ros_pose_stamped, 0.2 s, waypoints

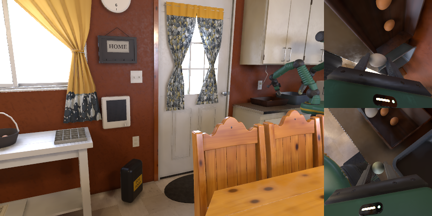R 380 -84 993, 17 37 -91, 91 -42 0, 39. L 496 115 965, 14 -68 -72, 69 -46 56, 54. Base. Camera -1296 2354 1307, 90 -38 -20, -39 -92 0
right_pose: {position: {x: 0.3799, y: -0.0835, z: 0.9932}, orientation: {x: -0.825, y: -0.525, z: -0.176, w: 0.113}}
right_gripper: {position: 0.0395}
left_pose: {position: {x: 0.4955, y: 0.1149, z: 0.9647}, orientation: {x: 0.851, y: 0.371, z: -0.076, w: 0.364}}
left_gripper: {position: 0.0544}
base: {forward: 0.0000, left: 0.0000, turn_left: 0.000}

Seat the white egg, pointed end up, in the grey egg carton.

right_pose: {position: {x: 0.3801, y: -0.0836, z: 0.9933}, orientation: {x: -0.823, y: -0.526, z: -0.178, w: 0.118}}
right_gripper: {position: 0.0361}
left_pose: {position: {x: 0.4718, y: 0.1114, z: 0.9736}, orientation: {x: 0.864, y: 0.301, z: -0.063, w: 0.400}}
left_gripper: {position: 0.0508}
base: {forward: -0.0002, left: -0.0005, turn_left: 0.000}
